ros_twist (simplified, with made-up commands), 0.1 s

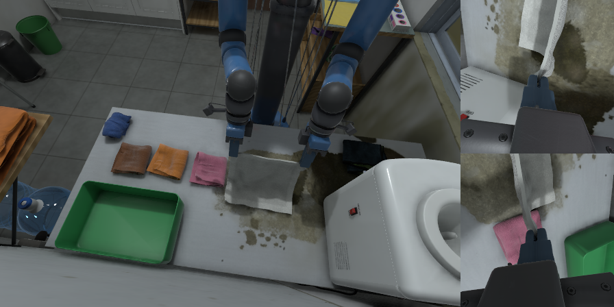R 508 -143 938, 35 0 -94, 94 -1 35, 3. L 510 85 939, 35 -1 -94, -94 0 -35, 2. Base. Camera 823 -121 1540, -45 -5 -89, -15 99 2

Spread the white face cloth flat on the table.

right_twist: {linear: {x: -0.162, y: -0.005, z: -0.150}, angular: {x: 0.05, y: 0.34, z: 0.00}}
right_gripper: {position: 0.000}
left_twist: {linear: {x: -0.159, y: -0.001, z: -0.148}, angular: {x: 0.03, y: 0.31, z: 0.01}}
left_gripper: {position: 0.000}
cmd_vel: {linear: {x: 0.000, y: 0.000}, angular: {z: 0.00}}
